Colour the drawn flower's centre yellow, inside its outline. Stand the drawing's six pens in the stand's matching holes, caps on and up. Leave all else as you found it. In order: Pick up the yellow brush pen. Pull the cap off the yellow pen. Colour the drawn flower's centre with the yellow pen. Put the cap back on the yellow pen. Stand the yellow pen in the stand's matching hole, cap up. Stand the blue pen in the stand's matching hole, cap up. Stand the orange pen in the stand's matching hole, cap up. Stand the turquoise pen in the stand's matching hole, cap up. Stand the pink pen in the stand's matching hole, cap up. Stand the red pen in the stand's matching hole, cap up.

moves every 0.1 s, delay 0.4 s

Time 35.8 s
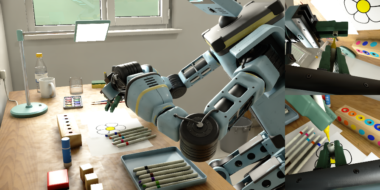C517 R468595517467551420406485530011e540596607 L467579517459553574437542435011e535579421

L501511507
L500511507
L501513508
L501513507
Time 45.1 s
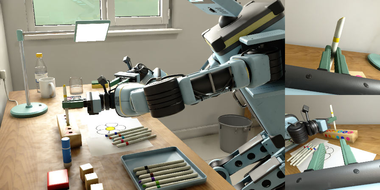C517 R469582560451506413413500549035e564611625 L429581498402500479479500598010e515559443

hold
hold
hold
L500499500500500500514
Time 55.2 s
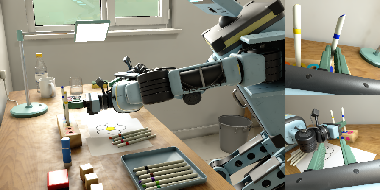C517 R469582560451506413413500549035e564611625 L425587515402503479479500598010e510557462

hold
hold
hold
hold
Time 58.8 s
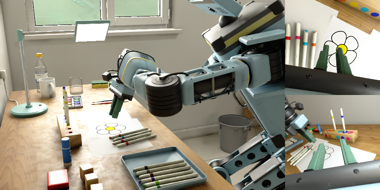C517 R469582560451506413413500549035e564611625 L474598507472595489451496587018e515557441

L501507500
hold
hold
hold
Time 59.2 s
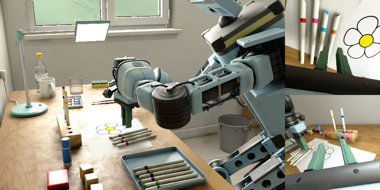C517 R469582560451506413413500549035e564611625 L485605502499600500446500584018e519562435

hold
hold
hold
L500503500
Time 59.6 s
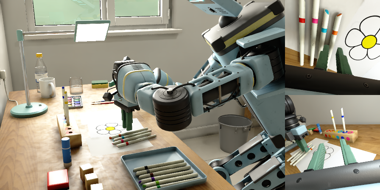C517 R469582560451506413413500549035e564611625 L485607502500600500446500584018e520563434

L500506500
L500508500
L500509500
L500509500
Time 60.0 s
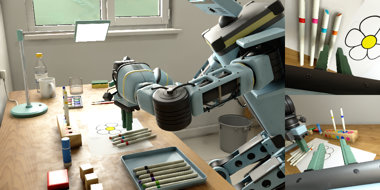C517 R469582560451506413413500549035e564611625 L485607502500600500446500584018e520563434

L500508499
L500505500
hold
hold
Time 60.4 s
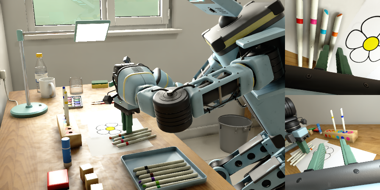C517 R469582560451506413413500549035e564611625 L485610502500600500446500584018e520565434

L500500500500500500482
hold
hold
hold
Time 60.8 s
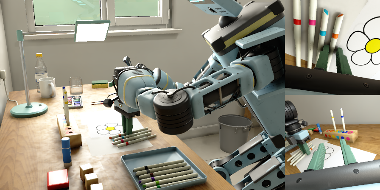C517 R469582560451506413413500549035e564611625 L485612502500600500446500584018e520566434

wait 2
L499495500
L499490499
L497484499498501504500
L493480498496502509500
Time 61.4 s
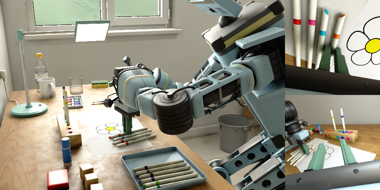C517 R469582560451506413413500549035e564611625 L485612502500600500446500584010e520566434

L487478497494503515500
L482479495492504520500
L480480494490505524500
L479480494490505526500
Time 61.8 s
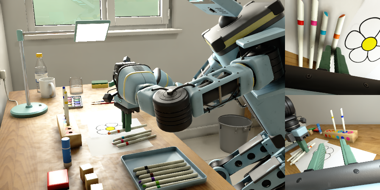C517 R469582560451506413413500549035e564611625 L484607502495600498447499585010e520564434

L479479495490505526500e498487499
L479478495489505525500e497486501
L479477495489505526500
L480477496490505526500
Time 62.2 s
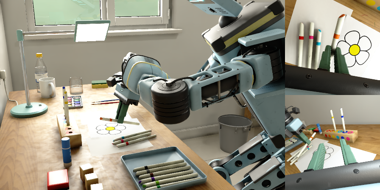C517 R469582560451506413413500549035e564611625 L477598500465593487454495588010e518559434

L481478495490505526500
L481480495489505526500
L481483496489505526500
L482485497490505526500
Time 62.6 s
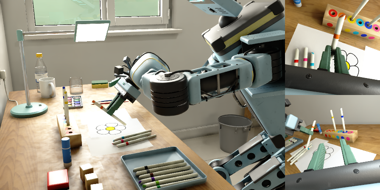C517 R469582560451506413413500549035e564611625 L468588498432569478463493592010e518553434

L483486497490505525500
L485487498491505523500
L489490499493504518500e500499500
L493494499496502512500e499498501
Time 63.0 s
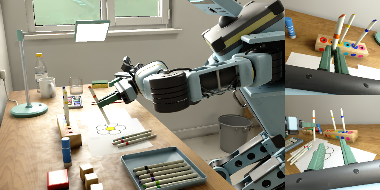C517 R469582560451506413413500549035e564611625 L460580496410535475472495596010e518552434

L497497500498501506500
hold
hold
hold
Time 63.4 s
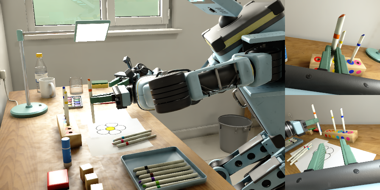C517 R469582560451506413413500549035e564611625 L454575495402503479478500598010e518552434

L493500498
L484501496500500499500
L475502494
L470503493501500498500
L469503493
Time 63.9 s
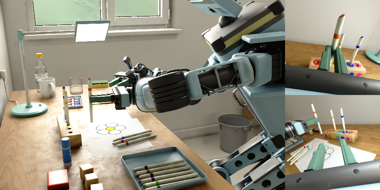C517 R469582560451506413413500549035e564611625 L454575495402500479479500598010e518552434

L471503494
L479504496
L487504497
L494505499
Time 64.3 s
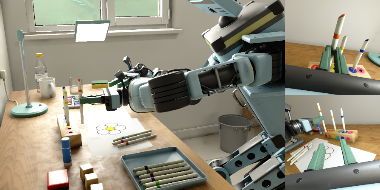C517 R469582560451506413413500549035e564611625 L444575493402501479479500598010e518552434

L498507500
L500511500e499501503
L500514500
L500516500
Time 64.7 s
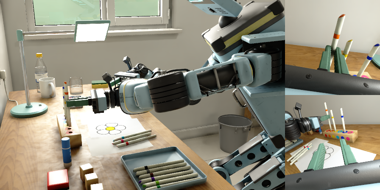C517 R469582560451506413413500549035e564611625 L434577491402502479479500598010e517553435

L500517500500500499500
L500512500
L500508500
hold
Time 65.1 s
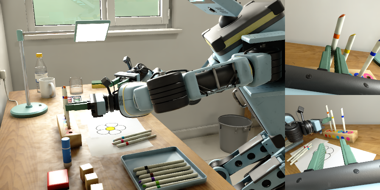C517 R469582560451506413413500549035e564610625 L434581491402502479479500598010e517554436

hold
L500500500
hold
hold
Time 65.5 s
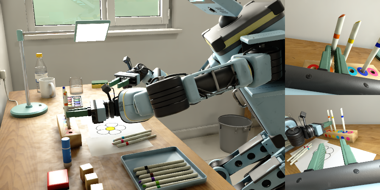C517 R469582560451506413413500549035e564611625 L434587491402503479479500598010e517557437

hold
hold
hold
hold
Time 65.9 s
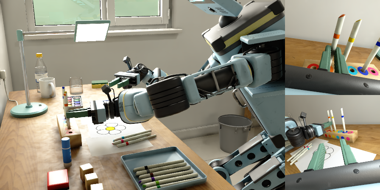C517 R469582560451506413413500549035e564610625 L434587491402503479479500598010e517557437

L500500500500500500514
hold
hold
hold
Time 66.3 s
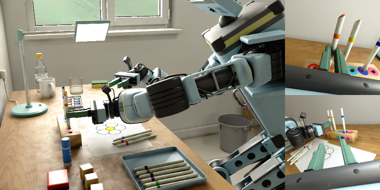C517 R469582560451506413413500549035e564610625 L434587491402503479479500598010e517557437

hold
hold
hold
hold
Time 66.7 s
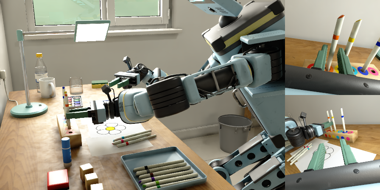C517 R469582560451506413413500549035e564610625 L434587491402503479479500598024e517557437

hold
hold
hold
hold
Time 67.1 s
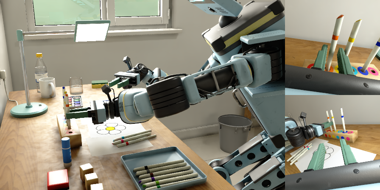C517 R469582560451506413413500549035e564610625 L434587491402503479479500598024e517557437

L505499501
L512498502
L521497504502499496500
L527497505504498489500
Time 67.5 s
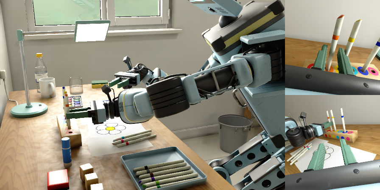C517 R469582560451506413413500549035e564610625 L434587491402503479479500598024e517557437

L531497505508496481500
L534498506511494473497e500486495
L536503506513493468500e499486497
L537508505513493466500
